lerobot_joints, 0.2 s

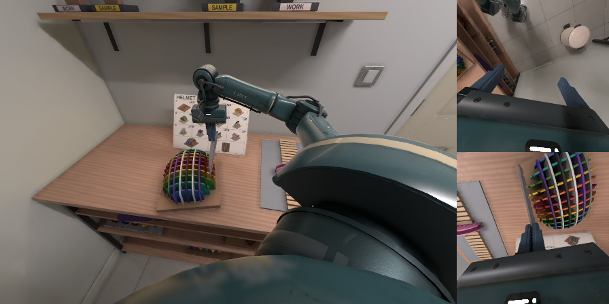R joints 70 59 -57 94 -100 107 -101, 474 -357 245, -1 -1 -100, 74 67 -1, 3. L joints 169 73 -126 120 -51 115 -131, 271 330 458, 1 0 -100, 0 100 0, 110. Torso joints 469. Base. Head -45 41. Camera 89 -60 586, 54 -54 -65, -71 -71 0
{"right_j1.pos": 69.6, "right_j2.pos": 59.1, "right_j3.pos": -56.7, "right_j4.pos": 94.3, "right_j5.pos": -99.9, "right_j6.pos": 106.7, "right_j7.pos": -101.4, "right_grip.pos": 3, "left_j1.pos": 169.1, "left_j2.pos": 72.7, "left_j3.pos": -125.7, "left_j4.pos": 119.6, "left_j5.pos": -51.0, "left_j6.pos": 114.8, "left_j7.pos": -131.4, "left_grip.pos": 100, "t1.pos": 468.9, "forward.pos": 0.0, "left.pos": 0.0, "turn_left.pos": 0.0, "pan.pos": -44.9, "tilt.pos": 40.5}

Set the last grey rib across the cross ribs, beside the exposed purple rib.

{"right_j1.pos": 71.4, "right_j2.pos": 55.7, "right_j3.pos": -59.4, "right_j4.pos": 91.8, "right_j5.pos": -100.9, "right_j6.pos": 105.1, "right_j7.pos": -106.9, "right_grip.pos": 0, "left_j1.pos": 169.1, "left_j2.pos": 72.6, "left_j3.pos": -125.7, "left_j4.pos": 119.6, "left_j5.pos": -51.0, "left_j6.pos": 114.8, "left_j7.pos": -131.4, "left_grip.pos": 100, "t1.pos": 469.0, "forward.pos": 0.1, "left.pos": 0.0, "turn_left.pos": 0.0, "pan.pos": -44.9, "tilt.pos": 40.5}
